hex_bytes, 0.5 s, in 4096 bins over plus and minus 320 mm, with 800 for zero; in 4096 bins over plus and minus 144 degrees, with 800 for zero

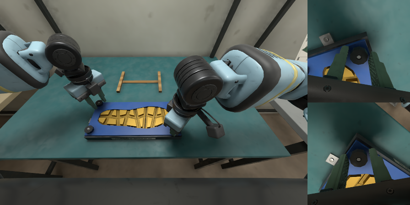R 81 336 154, 1 100 0, -66 0 -75, 36. L -230 336 266, 0 100 -1, 53 1 85, 36. Base. Head 0 52. Camera 391, 0 78 62, 100 0 0

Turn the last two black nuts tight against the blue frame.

7FF8008007FC8056A0D418018008028018007C8D44800800800800800
